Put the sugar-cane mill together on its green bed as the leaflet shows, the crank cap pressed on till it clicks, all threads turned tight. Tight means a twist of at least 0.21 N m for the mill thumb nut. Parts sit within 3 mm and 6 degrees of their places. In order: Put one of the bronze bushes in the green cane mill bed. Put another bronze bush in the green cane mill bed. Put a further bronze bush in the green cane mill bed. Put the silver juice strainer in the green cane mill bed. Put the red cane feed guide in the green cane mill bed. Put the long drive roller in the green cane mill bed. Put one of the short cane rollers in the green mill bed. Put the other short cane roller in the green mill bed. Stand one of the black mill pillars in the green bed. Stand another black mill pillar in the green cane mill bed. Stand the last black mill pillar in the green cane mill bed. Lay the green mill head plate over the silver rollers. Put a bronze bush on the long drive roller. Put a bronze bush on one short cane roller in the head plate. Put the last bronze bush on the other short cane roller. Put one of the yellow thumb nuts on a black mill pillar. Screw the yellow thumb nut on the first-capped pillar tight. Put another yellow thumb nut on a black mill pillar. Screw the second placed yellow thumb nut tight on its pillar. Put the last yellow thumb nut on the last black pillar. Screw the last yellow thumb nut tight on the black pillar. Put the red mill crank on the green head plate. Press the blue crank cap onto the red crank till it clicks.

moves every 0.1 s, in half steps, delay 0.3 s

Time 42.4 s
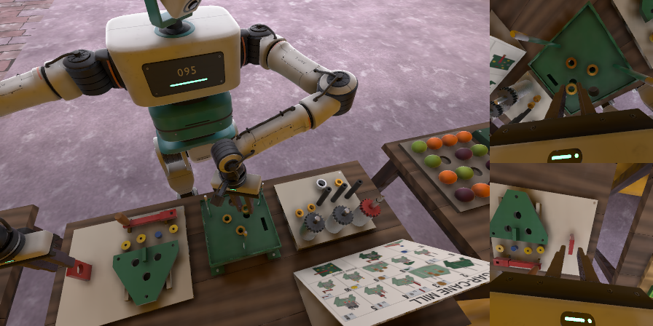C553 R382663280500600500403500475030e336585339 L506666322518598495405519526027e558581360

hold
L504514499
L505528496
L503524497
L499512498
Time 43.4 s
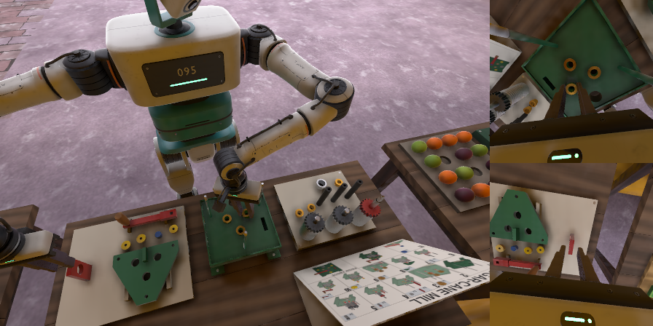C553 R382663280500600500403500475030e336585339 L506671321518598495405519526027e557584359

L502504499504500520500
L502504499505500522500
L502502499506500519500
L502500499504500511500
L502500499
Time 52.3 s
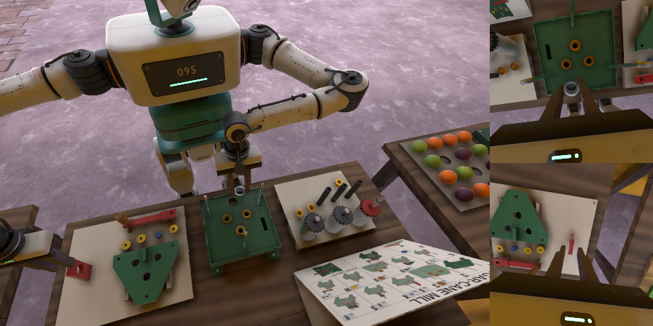C553 R382663280500600500403500475030e336585339 L497662335505599486403501475037e564585365

hold
L500500500
hold
hold
L501514497
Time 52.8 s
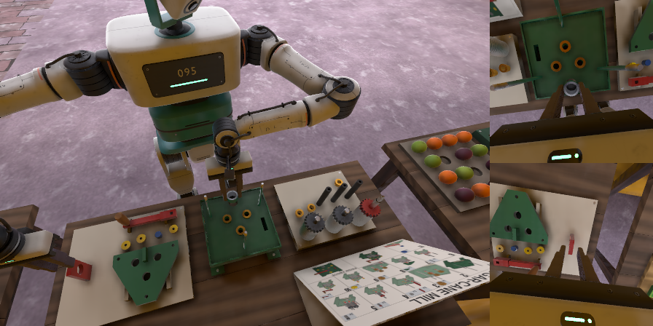C553 R382663280500600500403500475030e336585339 L494665334504599485403500475037e563587364

L504526494499502498500
L503522497
L499512498
L499506503
hold
L499502504501500502500
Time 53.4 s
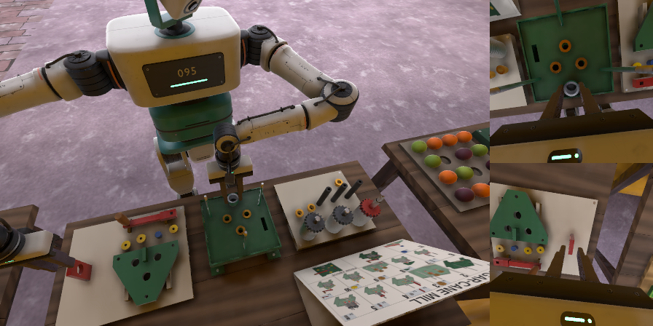C553 R382663280500600500403500475030e336585339 L495670333505599485403501475037e563589364

L499502504505500503500
L500502500511500503500
L500504500516500503500
L501504497516500503500
L501502497514500504500
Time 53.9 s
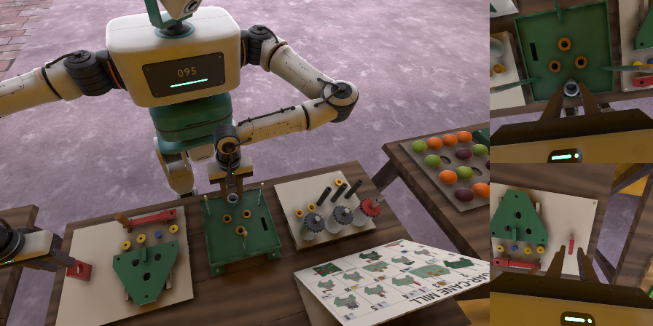C553 R382663280500600500403500475030e336585339 L495671334503600491403500475037e563590364

L501500497509500501500
L499500498
hold
hold
L500508500
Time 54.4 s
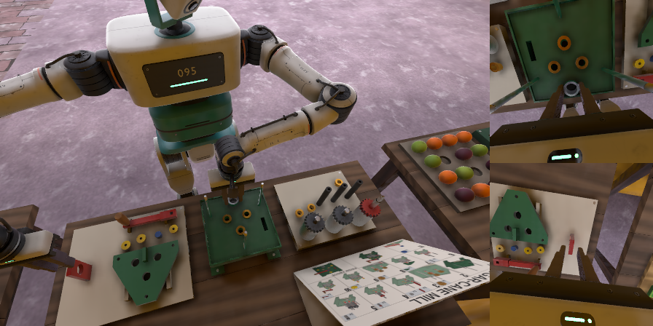C553 R382663280500600500403500475030e336585339 L495671333501600500403501476037e562591363

L500516500
L500514500
L502508499500500500511
hold
hold
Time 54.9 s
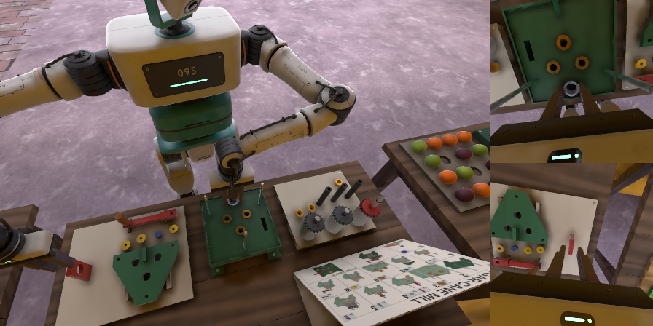C553 R382663280500600500403500475030e336585339 L495674333501600499403501475037e562592363

hold
R500502500 L500496500
R500512500 L498480501
R502524499 L498456501
R502534499 L499428498e507458502
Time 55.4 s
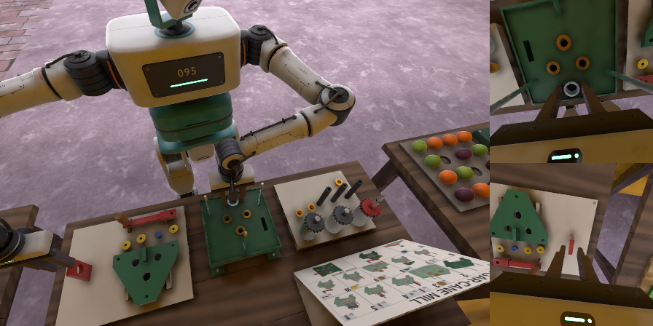C553 R382663280500600500403500475030e336585339 L495674333501600500403501475048e562592363

R500538500 L500406500e507446502
R500536500 L500396500e505444503
R500530500500500500470 L504396501e506446506
R499514498500500500500 L520398498e514444517
L541408497
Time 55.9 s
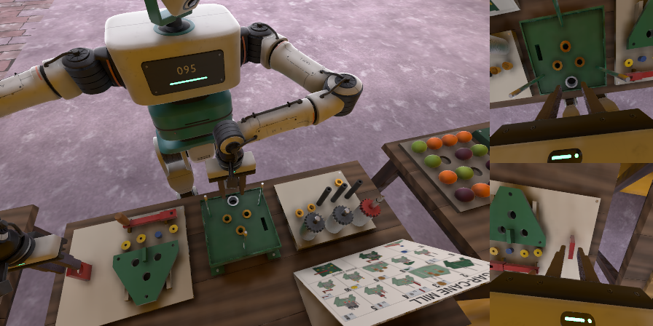C553 R382672280500600500403500475030e337585337 L495650333501600499403500475048e563581364

L569430492
L592460491501500502483
L604486491
L609500492
L608504490501500497500
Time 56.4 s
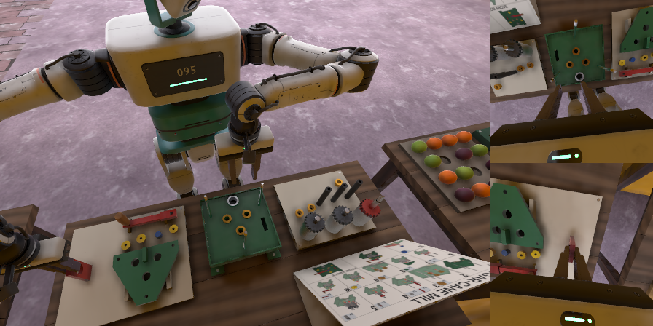C553 R382674280500600500403500475011e337587337 L509632332500600499403500476048e572572373

L608504488e534504554
L608504490
L609504492
L609504492
L608502490
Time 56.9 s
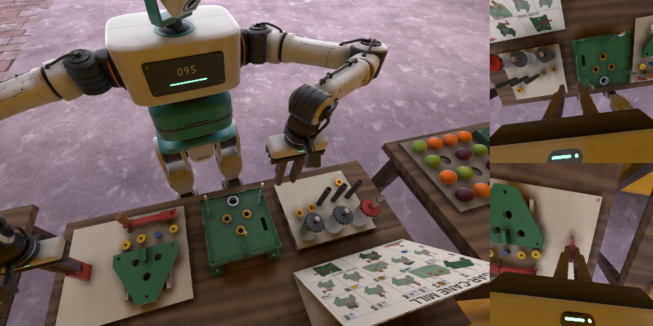C553 R382673280500600500403500475011e338586337 L539632329500600500403500476031e583574390

L608504488
L608504490
L608504490e506498517
L606502491e502496508
L608502490e501500502
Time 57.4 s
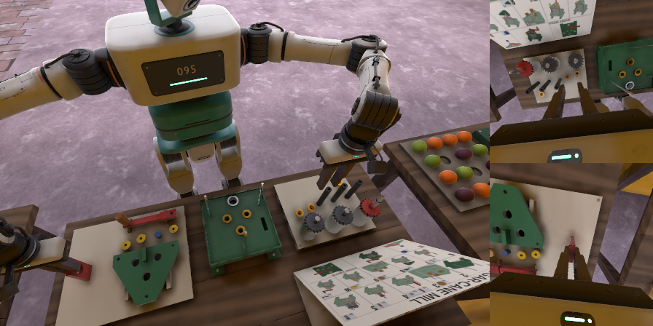C553 R382674280500600500403500475011e338586337 L568633327500600500403500476031e587577399

L608504490e498502494
L606504491e495500485
L599504489e491498473
L571516492e493502479
L538526494
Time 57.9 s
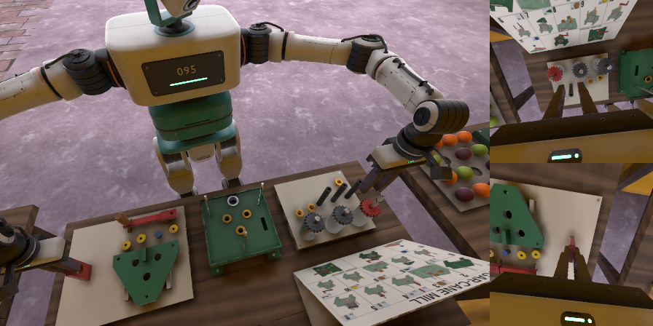C553 R382673280500600500403500475011e338586337 L598634325499600500403499476031e587577398

L513520496
L504506499
hold
hold
R502478499
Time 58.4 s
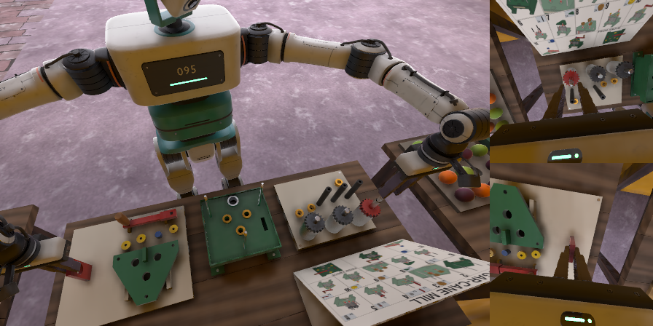C553 R382674280500600500403500475011e338586337 L608638324500600500403500476031e586578395

R504454501
R518426505
R537412509
R566422515
R589446522501500497500
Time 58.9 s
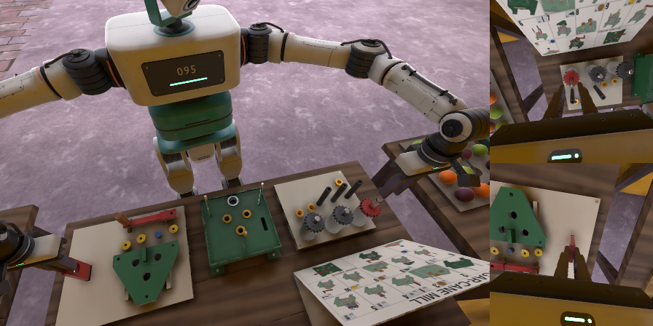C553 R384664280500600500403500475011e337585338 L608638324501600500403500476031e586578395

R603470526
R607486526499500496500e542494453 Le500502500
R609492526e547494451
R610492528501500496500e553498449
R610492528e564496450
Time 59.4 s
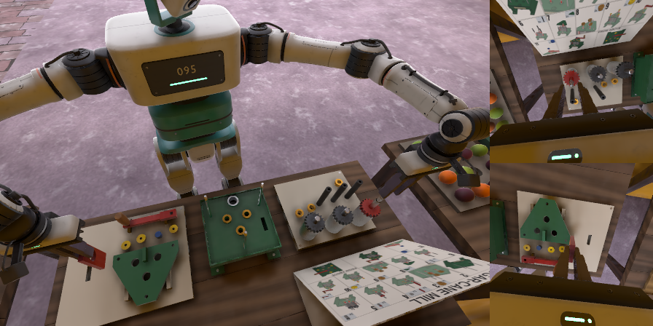C553 R410651287502600499403501475011e344583329 L608638324500600500403500476031e586578395

R609492526499500496500e566496449
R607492526499500496500e571496454 L500500500
R608492528e576498456
R608492528501500496500e582498461
R610492528e588496465
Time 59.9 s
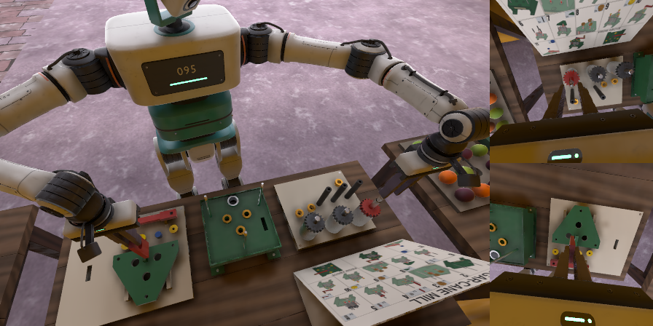C553 R437649293504600499403503475011e362582315 L608638324501600500403500476031e586578395

R609492526499498496500e589494471
R610492528499498496500
R610492528499500496500
R610492528499500496500
R609490526498500494500
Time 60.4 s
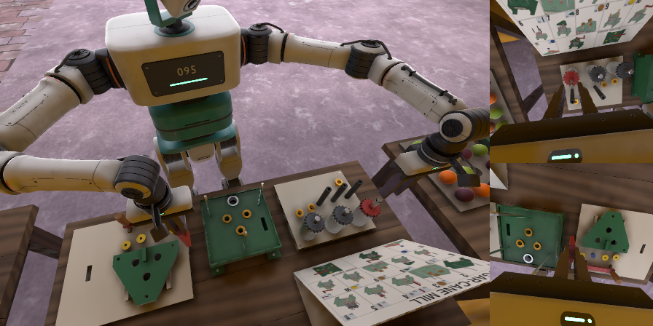C553 R467647301506600499403506474011e388581305 L608638324501600500403500476031e586578395

R607490526
R607490526499500496500
R610492528499500496500
R609492526498500494500
R600496524
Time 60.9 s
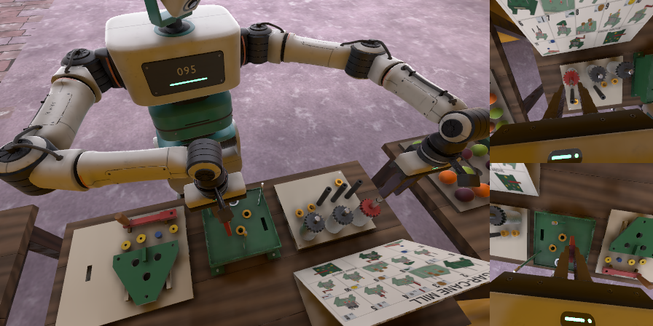C553 R497645309508600499404508475011e416580306 L608638324501600500403501476031e586578395

R568512516
R534526508
R511522501
R504510499
hold
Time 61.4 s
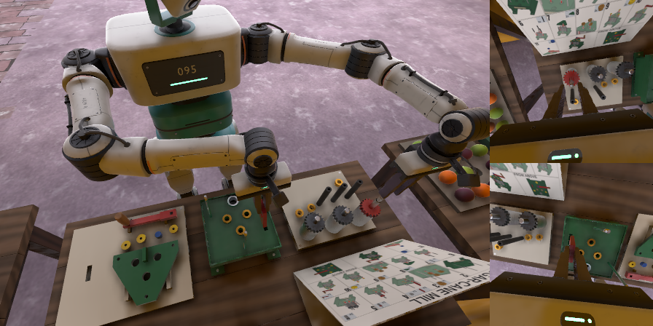C553 R518647314510599498404509475011e436581313 L608638324501600500403500476031e586578395

hold
hold
R502514499499498498500
R504528499499496498500
R504526499500496500500
R502512499
